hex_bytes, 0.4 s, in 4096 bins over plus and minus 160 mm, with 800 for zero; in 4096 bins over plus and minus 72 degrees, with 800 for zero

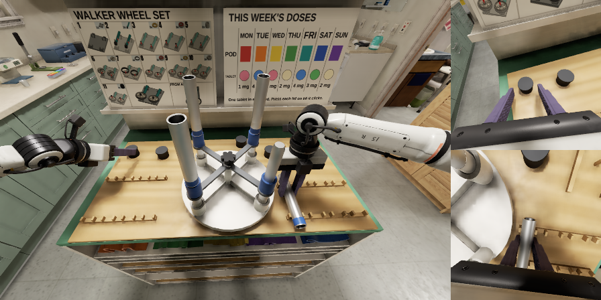R 205 465 284, 0 99 -14, 100 0 4, 31. L -391 427 437, 8 70 71, 99 0 -12, 64. Base. Head -3 44. Camera 493, 0 69 72, 100 0 0

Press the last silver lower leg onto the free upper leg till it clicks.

7DD7F76D08128167EFFFF800800800800800800804800800800800800
